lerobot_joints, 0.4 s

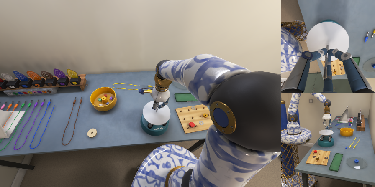R joints -50 10 -19 118 5 54 42, 365 198 201, -4 0 -100, 97 -25 -4, 1, tips 0 -11 147, 5 3 146, -7 5 147. Torso joints 586. Base. Head 19 52. Camera 12 176 753, 58 20 -79, 32 -95 0
{"j1.pos": -49.6, "j2.pos": 10.2, "j3.pos": -19.0, "j4.pos": 118.0, "j5.pos": 5.3, "j6.pos": 54.4, "j7.pos": 42.2, "grip.pos": 1, "thumb_x.pos": 0.0, "thumb_y.pos": -11.1, "thumb_z.pos": 146.6, "index_x.pos": 4.9, "index_y.pos": 3.3, "index_z.pos": 145.7, "middle_x.pos": -7.1, "middle_y.pos": 4.6, "middle_z.pos": 146.6, "t1.pos": 585.7, "forward.pos": 0.0, "left.pos": 0.0, "turn_left.pos": 0.0, "pan.pos": 18.8, "tilt.pos": 52.1}

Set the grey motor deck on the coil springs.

{"j1.pos": -48.8, "j2.pos": 12.4, "j3.pos": -18.6, "j4.pos": 119.1, "j5.pos": 6.7, "j6.pos": 51.6, "j7.pos": 40.7, "grip.pos": 3, "thumb_x.pos": 0.0, "thumb_y.pos": 4.3, "thumb_z.pos": 137.7, "index_x.pos": -9.1, "index_y.pos": -6.7, "index_z.pos": 134.7, "middle_x.pos": 9.9, "middle_y.pos": -10.4, "middle_z.pos": 133.6, "t1.pos": 586.0, "forward.pos": 0.0, "left.pos": 0.1, "turn_left.pos": 0.0, "pan.pos": 18.8, "tilt.pos": 52.1}
